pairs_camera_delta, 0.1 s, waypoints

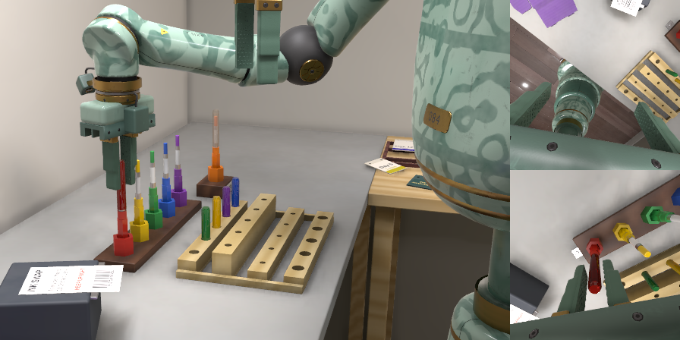R -201 12 1045, -2 96 28, 52 -23 82, 22. L 0 -116 766, -2 96 27, -21 -27 94, 110. Base. Camera 1238, 2 -96 -28

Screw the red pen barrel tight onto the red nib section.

R: position x=+0 y=+0 z=+0 rotation rx=-0.1 ry=+0.8 rz=+0.4 grip=-12 | L: position x=+0 y=+0 z=+0 | base forward=+0 left=+0 turn_left=+0.0
